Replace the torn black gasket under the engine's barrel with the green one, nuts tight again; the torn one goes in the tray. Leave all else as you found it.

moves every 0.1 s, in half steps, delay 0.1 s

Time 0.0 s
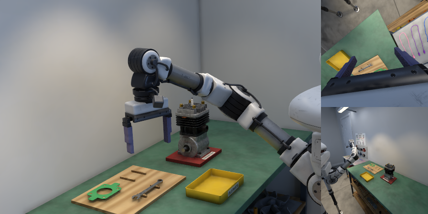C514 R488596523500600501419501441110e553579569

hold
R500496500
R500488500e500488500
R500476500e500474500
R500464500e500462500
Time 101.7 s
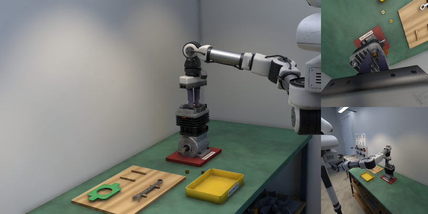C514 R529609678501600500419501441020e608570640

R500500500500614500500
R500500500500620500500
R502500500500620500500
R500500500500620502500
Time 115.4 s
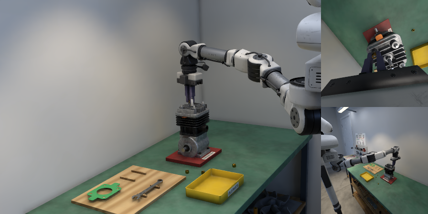C514 R526611702500600500569500427012e587565637

R500500500500404500500
R500500500502384500500
R500500500502384500500
R500500500502384500500
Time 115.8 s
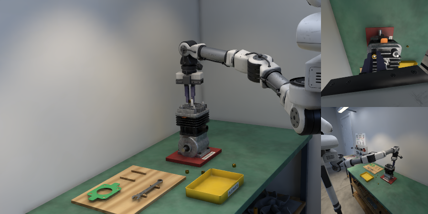C514 R526610702500600500599500484012e587566637

R500500500500382500500
R500500500500382500500
R500500500500382500500
R500500500502382500500
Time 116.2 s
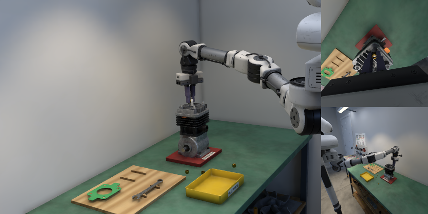C514 R526610702500600500577500564012e587567637

R500500500502382500500
R500500500500384500500
R500500500500384500500
R500500500502382500500
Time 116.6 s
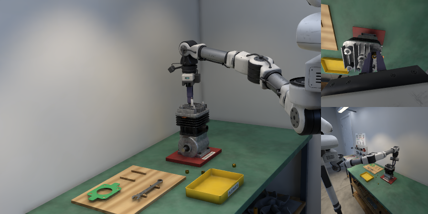C514 R526610702500600500502500600012e587567637

R500500500502382500500
R500500500502382500500
R500500500502384498500
R500500500502384498500
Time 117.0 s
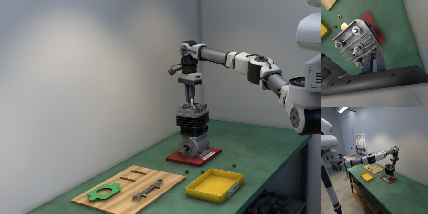C514 R526610702500600500426500567012e587568638

R500500500500382500500
R500500500500382500500
R500500500500390500510
R500500500500430500508
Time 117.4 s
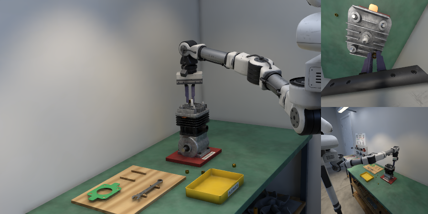C514 R526610702500600500401500488012e587568638

hold
R500500500500496500500
R500500498500508500500
R500500498500548500500
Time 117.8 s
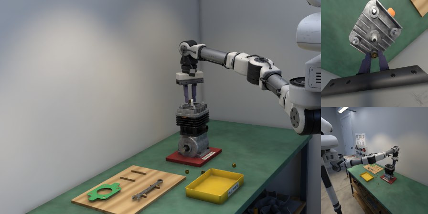C514 R526610702500600500405500468020e587568638

R500500500500592500500
R500500502500616500500
R500500500500620500500
R500498500500620500500
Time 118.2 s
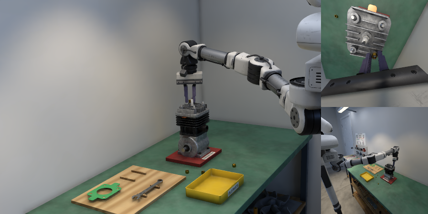C514 R526610702501600500406501533020e587568638

R500498500500620500500
R500500500500620502500
R500500500500618502500
R502500500498618500500
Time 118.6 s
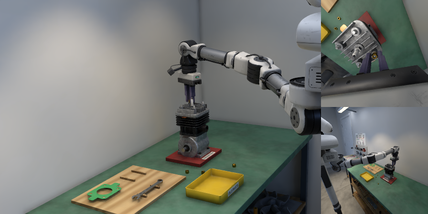C514 R526610702501600501465500594020e588567637

R500500500498620500500
R500500500500620500500
R500500500500620500500
R500500500500620500500
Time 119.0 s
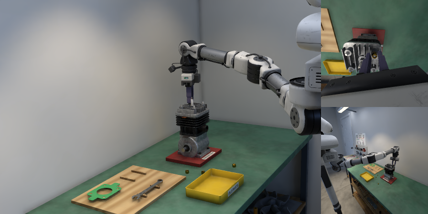C514 R526610702501600500549500587020e587567637

R500500500500620500500
R500500500500618500500
R500500500500618500500
R500500500500620502500
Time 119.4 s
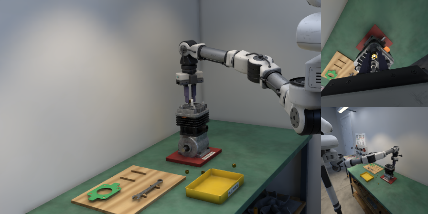C514 R526610702501600500598499519020e587566637

R500500500500620502500
R500500500500620500500
R500500500498620500500
R500500500498620500500
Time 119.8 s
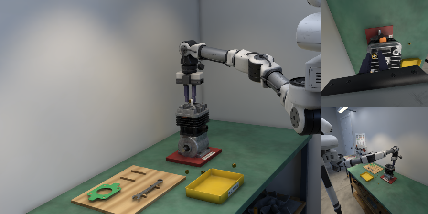C514 R526610702501600500578500437020e587565637

R500500500500620500500
R500500500500618500500
R500500500500610500480
R500500500500572500500
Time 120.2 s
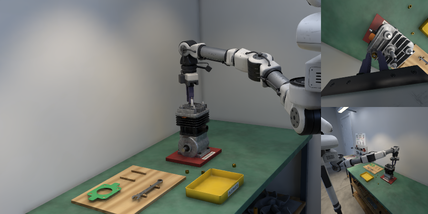C514 R527610702501600500502500400020e587564636

hold
hold
hold
hold
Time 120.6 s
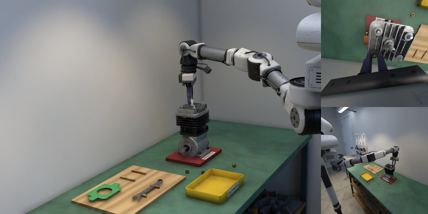C514 R526610702501600501481501402012e587564636

R500500500500492500500
R500500500500452500500
R500500500500408500500
R500500500500386500500
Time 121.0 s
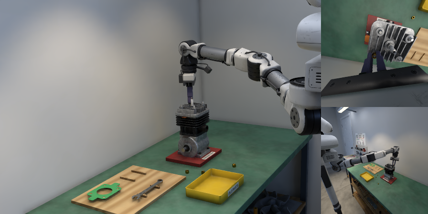C514 R526610702501600500504500400012e587564637

R500500500500382500500
R500500498500380500500
R500500498500380500500
R500500498500380500500
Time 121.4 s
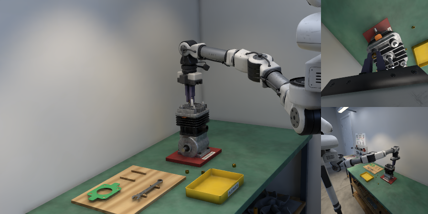C514 R526610702500600500579500438012e587565637

R500500498502380500500
R500500498502380500500
R500500498500380500500
R500500498500380498500
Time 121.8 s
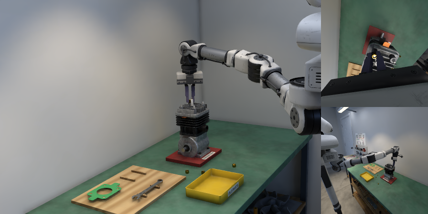C514 R526610702500600500598500521012e587566637

R500500498500380498500
R500500498500382500500
R502500498500382500500
R502500500500380500500
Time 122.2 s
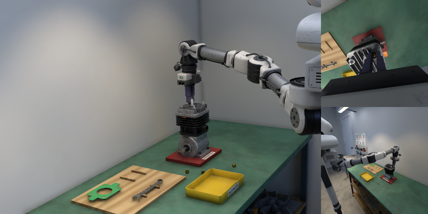C514 R526610702500600500547500588012e587567637

R502500500500380500500
R500500500502380500500
R500500500502380500500
R500500500502380500500
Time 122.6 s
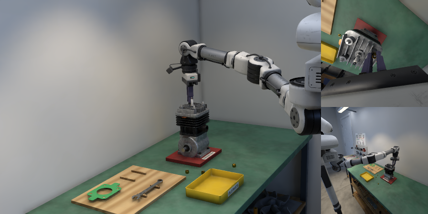C514 R526610702500600500463500593012e587568637

R500500500502380498500
R500500500502380498500
R500500500500382500500
R500500500500382500500
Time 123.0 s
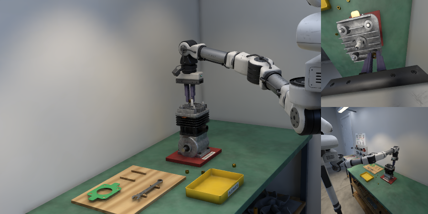C514 R526610702501600500405500531012e587568638

R500500500500388500500
R500500500500428500500
R500500500500472500500
hold
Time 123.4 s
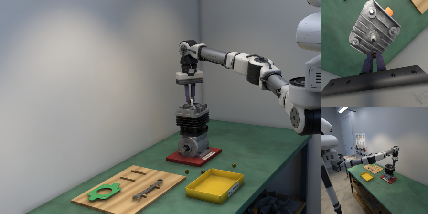C514 R526610702500600500405500468012e587568638

hold
R500500500500500500510
R500500500500500500508
hold
hold
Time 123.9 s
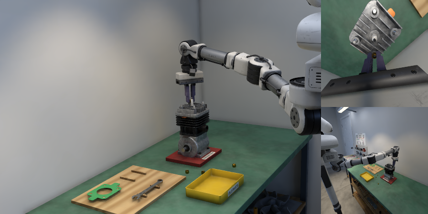C514 R526610702500600500406500467019e587568638

hold
hold
R500500500500508500500
R500500500500550500500
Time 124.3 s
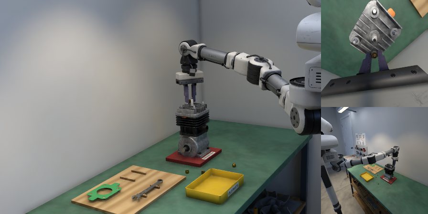C514 R526610702500600500405500469020e587568638

R500500500500594500500
R500500500500614500500
R500500500500618500500
R500500500500620500500
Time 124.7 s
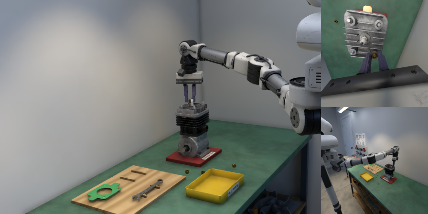C514 R526610702501600500410501543020e587568637

R500500500500620500500
R500500500500620502500
R500500500500620502500
R500500500498620500500
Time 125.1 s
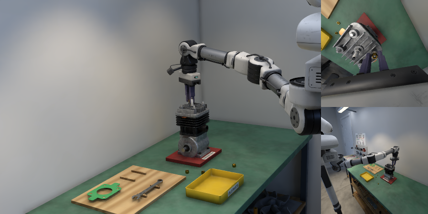C514 R526610702500600500475500597020e588567637

R500498500498618500500
R500500500500618500500
R502500500500620500500
R500500500500620500500
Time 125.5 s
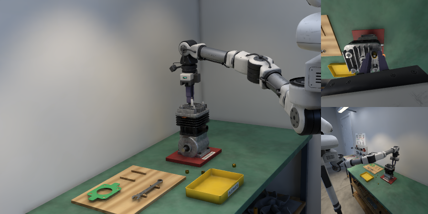C514 R526610702501600500558500582020e587567637

R500500500500620500500
R500500500500620500500
R500500500500620500500
R500500500500620500500
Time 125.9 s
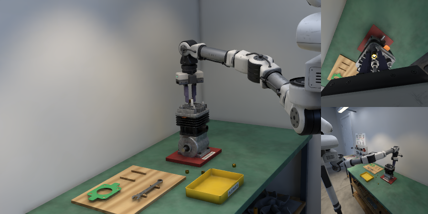C514 R527610702501600500600499508020e587566637

R500500500500618502500
R500500500500618502500
R500500500498620500500
R498500500498620500500
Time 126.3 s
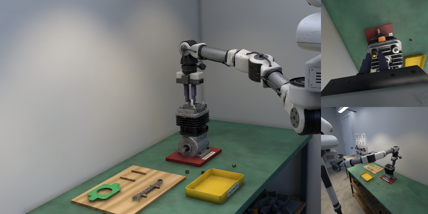C514 R527610702500600500570500429020e587565637

R500500500500620500500
R502500500500620500500
R502500500498612500480
R500500500498570500500
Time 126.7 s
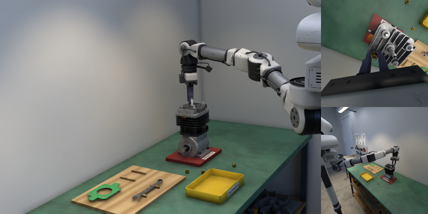C514 R527610702500600500492500400020e587564637

R498500500500526500500
hold
hold
hold
R500500500500492500500
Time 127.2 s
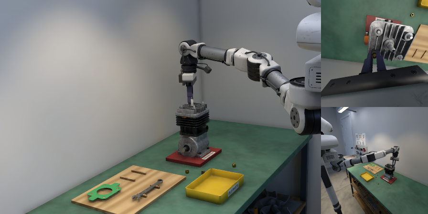C514 R526610702501600500481500402012e587564636

R500500500500452500500
R500500500500408500500
R500500500500386500500
R500500500502382500500
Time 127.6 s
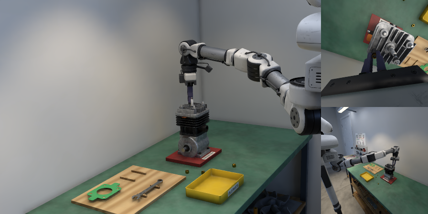C514 R526610702501600500525500403012e587565637

R500500498502380500500
R500500498500380500500
R500500498500380500500
R500500498500380500500
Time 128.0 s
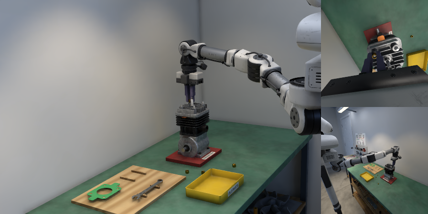C514 R526610702501600500590500457012e587566637

R500500498500380500500
R500500498502380500500
R500500498502380500500
R500500498500380500500
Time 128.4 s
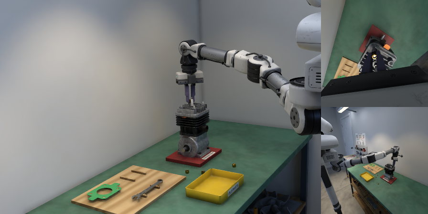C514 R526610702500600501591499541012e588566637

R502500498500380498500
R502500498500380498500
R502500498500382500500
R502500500500382500500
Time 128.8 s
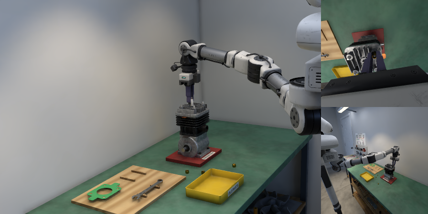C514 R526610702500600500527500596012e588567637

R502500500500380498500
R502500500502380498500
R500500500502380498500
R500500500500380500500
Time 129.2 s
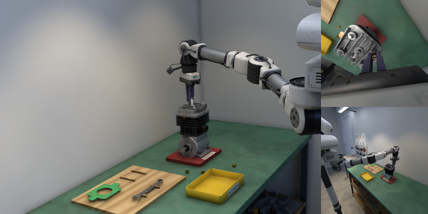C514 R526610702500600500443500582012e587568637

R500500500500380500500
R502500500502382500500
R500500500502382500500
R500500500500388498510
